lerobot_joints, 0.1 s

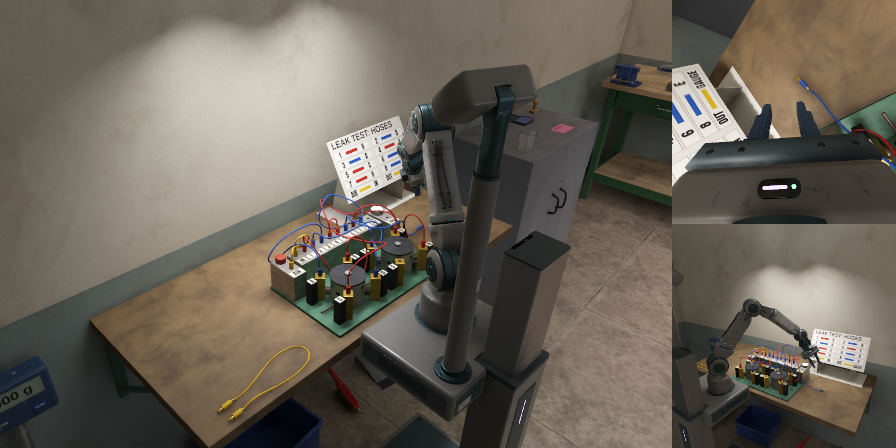R joints 30 31 -9 100 -23 26 -74, 513 -410 193, 17 -45 -88, -79 47 -39, 35. Torso joints 583. Base. Camera -557 998 1094, 62 -59 -52, -68 -73 1
{"j1.pos": 29.6, "j2.pos": 31.4, "j3.pos": -9.5, "j4.pos": 99.9, "j5.pos": -23.4, "j6.pos": 26.4, "j7.pos": -73.6, "grip.pos": 32, "t1.pos": 583.4, "forward.pos": 0.0, "left.pos": 0.0, "turn_left.pos": 0.0}

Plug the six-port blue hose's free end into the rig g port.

{"j1.pos": 23.5, "j2.pos": 41.0, "j3.pos": -16.3, "j4.pos": 96.6, "j5.pos": -35.7, "j6.pos": 26.1, "j7.pos": -75.8, "grip.pos": 32, "t1.pos": 583.3, "forward.pos": 0.1, "left.pos": 0.0, "turn_left.pos": 0.0}
